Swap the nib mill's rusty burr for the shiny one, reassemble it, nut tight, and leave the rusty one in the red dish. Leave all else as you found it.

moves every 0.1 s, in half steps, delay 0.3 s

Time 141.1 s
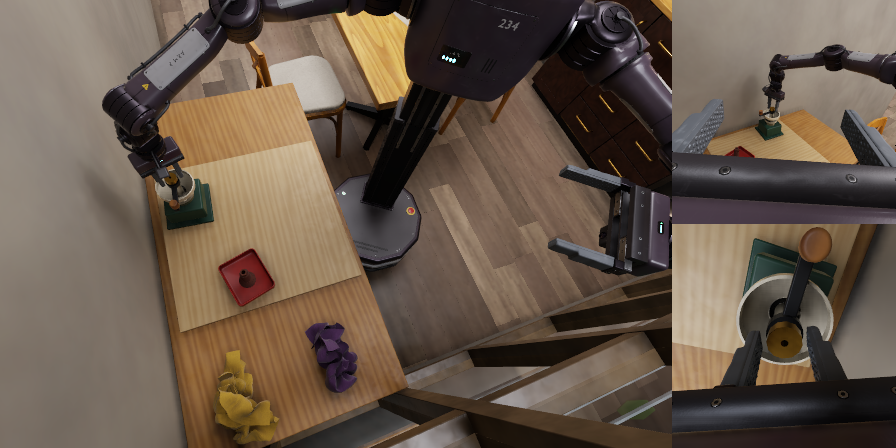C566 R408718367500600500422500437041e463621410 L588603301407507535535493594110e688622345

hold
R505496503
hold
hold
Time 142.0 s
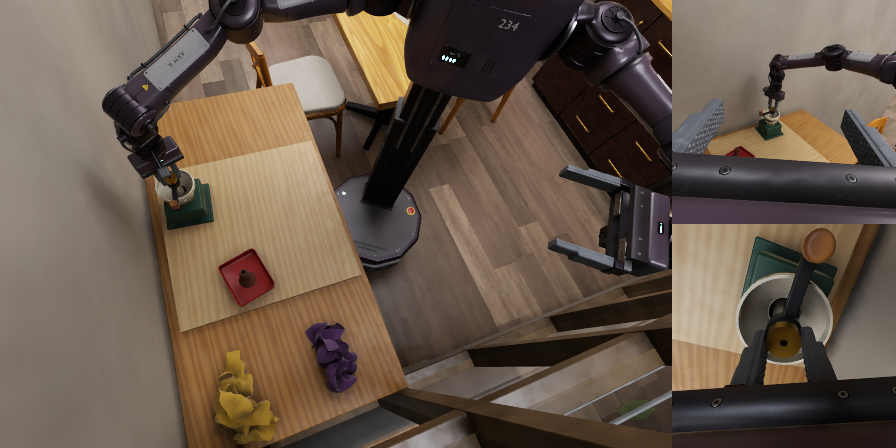C566 R407718367500600500423500436030e463621410 L588603301407507535535493594110e688622346

R505496503500608500500
R503496502500608500500
R503496502500608500500
R503496502500608500500
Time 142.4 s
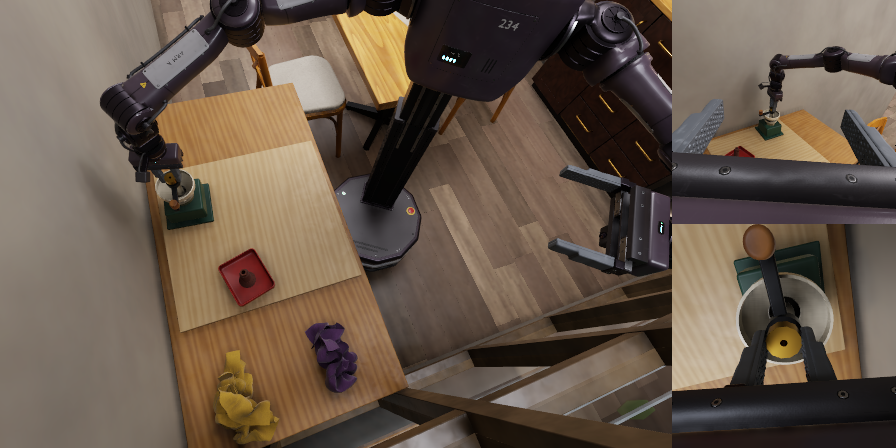C566 R408718367500600500400500496030e463622410 L589603301407507535535493594110e688622346

R502496504500608500500
R502496504500608500500
R502496504500608500500
R502496504500610500500
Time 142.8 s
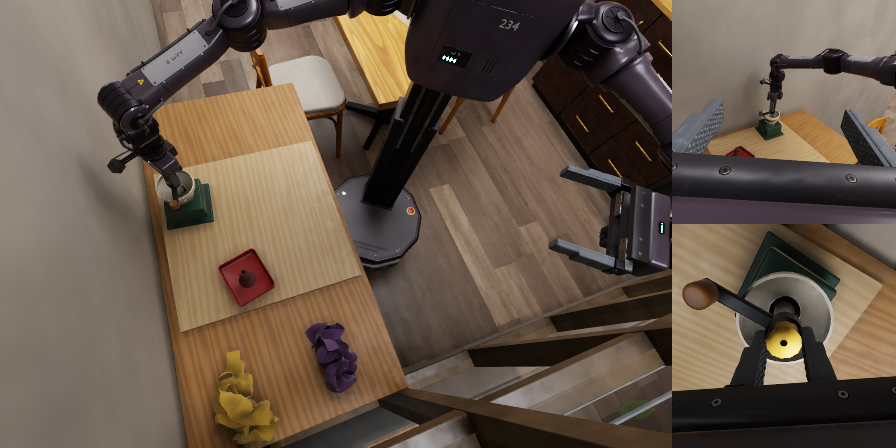C566 R408718367500600500429500570030e464625410 L589603301407507535535493594110e688622345

R501496506500608500500
R501498506500608500500
R501498506500608500500
R501498506500610500500
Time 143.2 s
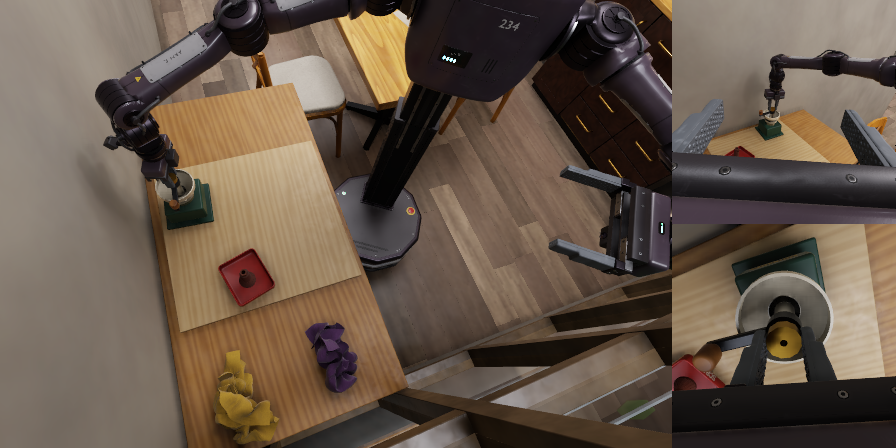C566 R408719367500600500503500600030e464627409 L589603301407507535535493594110e688622345

R501498506500608500500
R503498507500608500500
R502498508500608500500
R503498507500608500500
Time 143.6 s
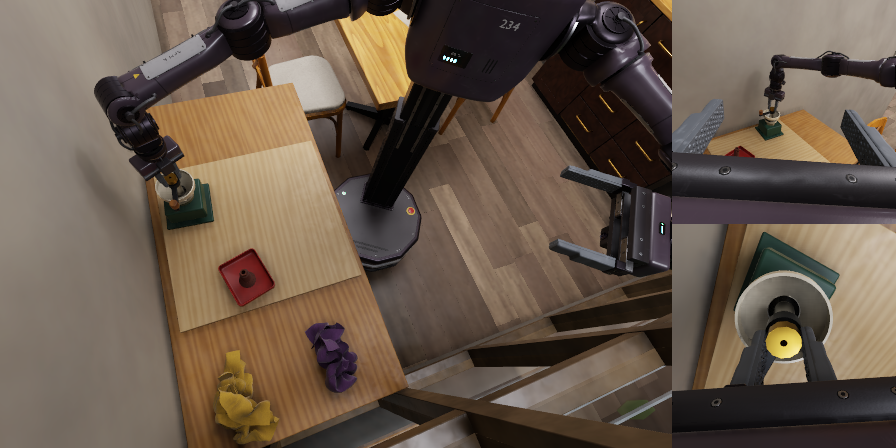C566 R408719367500600500576500565030e465628408 L589603301407507535535493594110e688622345

R504498508500608500500
R504498508501608498500
R504498508501608498500
R504498508500608500500
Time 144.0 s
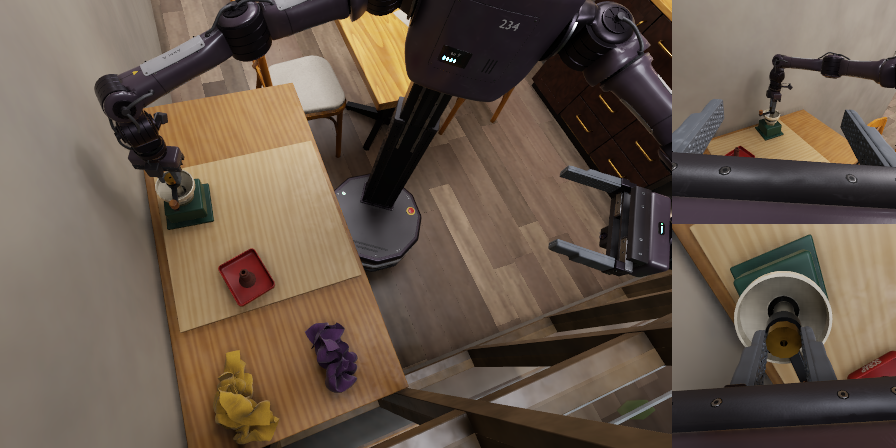C566 R408719367500600500599500489030e465630409 L589603301407507535535493594110e688622346

R504498508500608500500
R505498506500608500500
R505498506500608500500
R505498506500608500500
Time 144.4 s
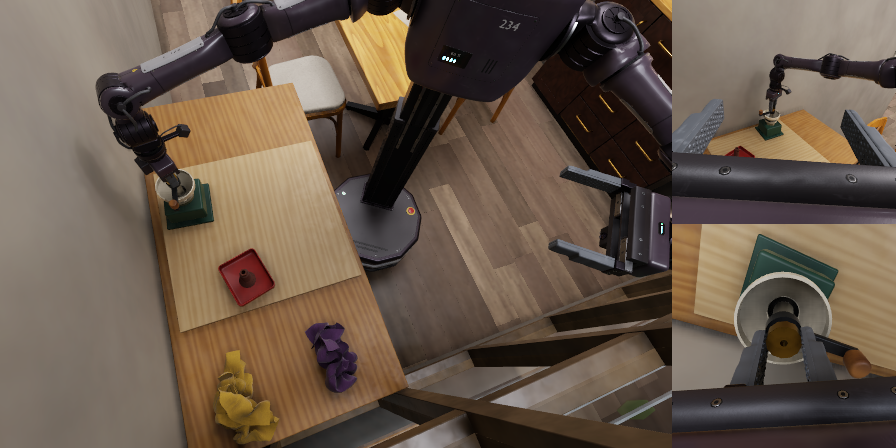C566 R407719367500600500560500420030e466631408 L589603301407507535535493594110e688622346

R505498506500602500511
R507498505500564500500
hold
hold
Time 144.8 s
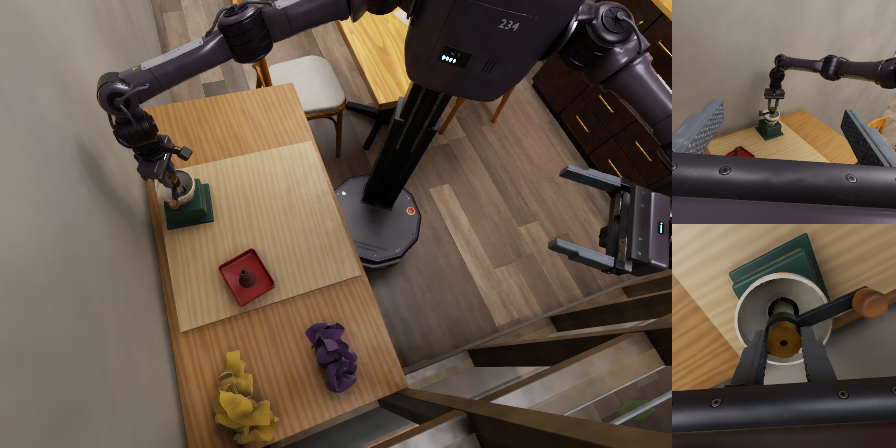C566 R407719367500600500483500402030e466632409 L588603301407507535535493594110e688622346

hold
hold
hold
hold
hold
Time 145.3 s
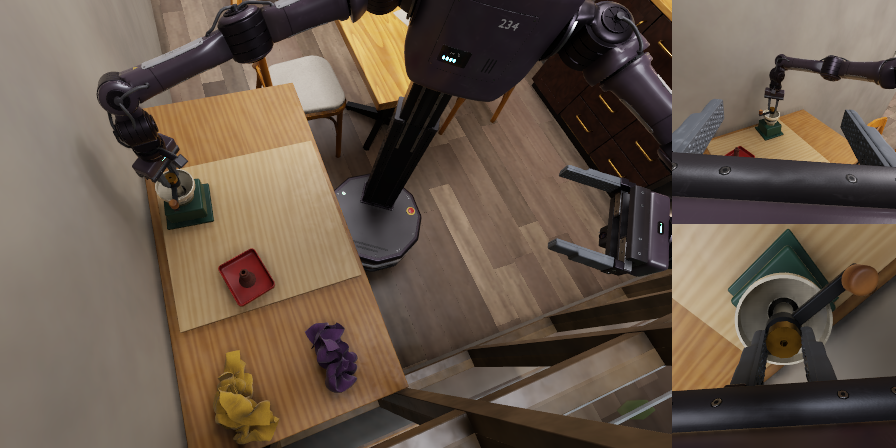C566 R407719367500600500465500406030e466632409 L588603301407507535535493594110e688622345

hold
hold
R507496505500456500500
R507494505500410500500
R505494503499394502500
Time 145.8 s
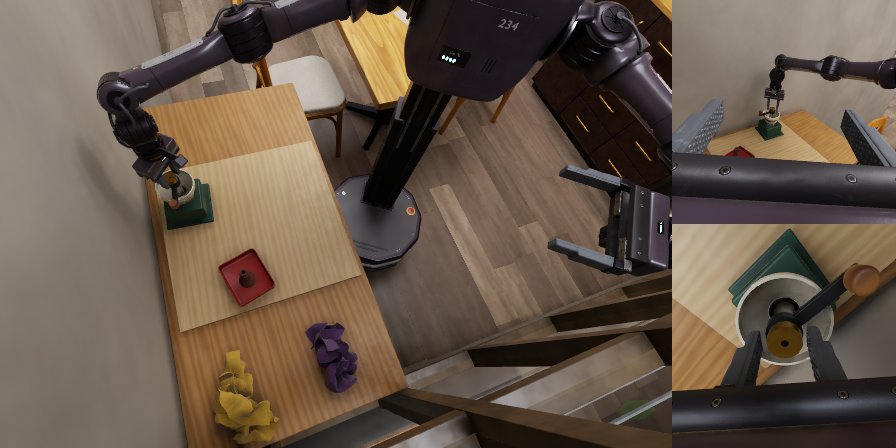C566 R407719367500600500465500406041e466632409 L588603301407507535535493594110e688622345

R505496503497394501500
R505498503500394500500
R505496503500394500500
R506496502500394500500
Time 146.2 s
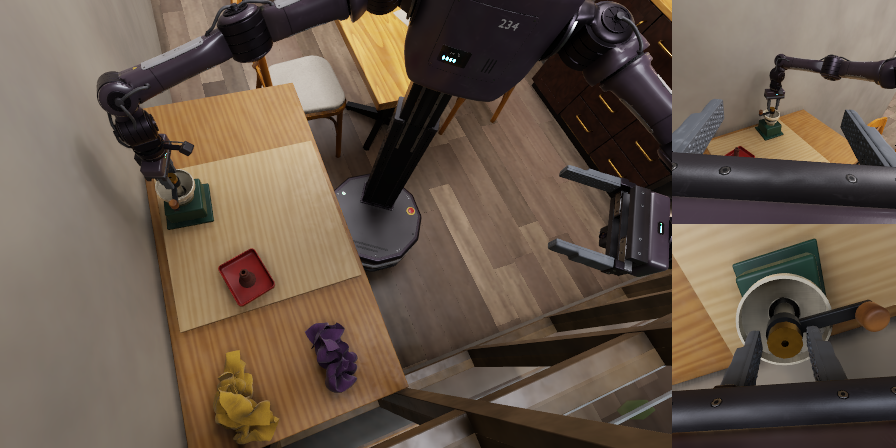C566 R407718367500600500518500402041e465632410 L588603301407507535535493594110e688622345

R507498505499392502500
R506496502499392502500
R505496506500394500500
R505496503500394500500
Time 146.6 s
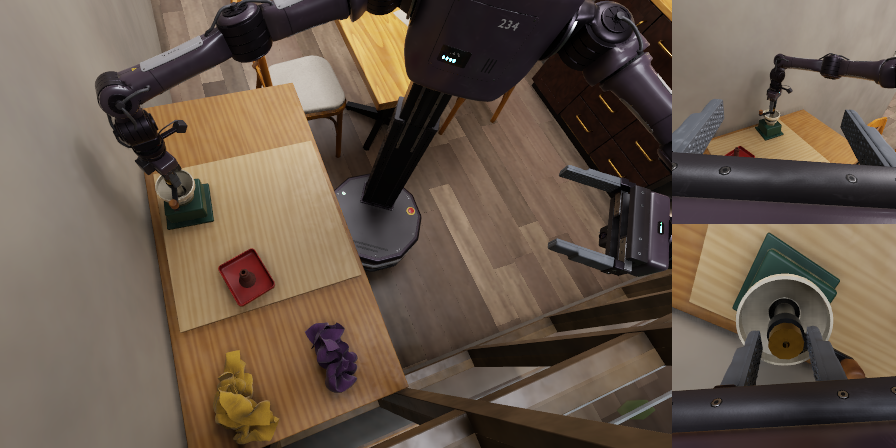C566 R407719367500600500584500445041e466630408 L588603301407507535535493594110e688622345

R506498502501394503500
R506498502499394502500
R507498505500392500500
R506496502500394500500
